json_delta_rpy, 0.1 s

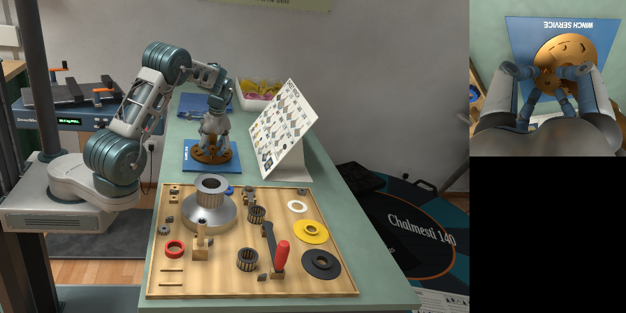R 458 299 914, 0 17 -98, 70 70 12, 45, tips 0 -32 157, 32 0 157, 0 31 157, -32 0 157. Base. Camera 374 -851 1550, 13 86 -50, 99 -9 10

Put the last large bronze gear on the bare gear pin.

{"arm": {"position": {"x": -0.1, "y": 0.2, "z": -5.6}, "grip": 0.19}}
